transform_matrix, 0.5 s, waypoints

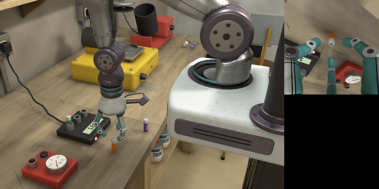R 322 39 74, 0 0 -100, 0 100 0, 42, tips 0 -28 123, 24 14 123, -24 14 123. Camera 2 610 566, 33 -80 -49, -93 -38 0
matrix: -1.000 0.000 0.000 0.322 0.000 1.000 -0.001 0.039 0.000 -0.001 -1.000 0.074; gripper: 0.042; thumb: 0.000 -0.028 0.123; index: 0.024 0.014 0.123; middle: -0.024 0.014 0.123

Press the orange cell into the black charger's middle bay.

matrix: -1.000 0.000 0.000 0.325 0.000 1.000 -0.001 0.040 0.000 -0.001 -1.000 0.050; gripper: 0.011; thumb: 0.000 -0.013 0.123; index: 0.011 0.006 0.123; middle: -0.012 0.007 0.123
